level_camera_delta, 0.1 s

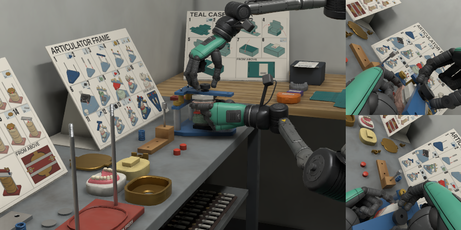R 85 340 1545, 0 100 3, -94 1 -35, 36, tips 15 21 124, 24 72 125, 6 72 125, -10 40 66, -21 39 59. L 85 393 1537, -49 1 87, 87 0 49, 43, tips 14 -8 124, 14 -86 125, 6 -45 63, -10 -43 56, -22 -42 51. Base. Camera 479, 0 27 96, 100 1 0

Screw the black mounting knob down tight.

R500501501499451499499t499500500i500500500m500499500r500500500l500500500 L500499500500500500485t503481498i502519499m500500500r500500500l501500500 B500500500
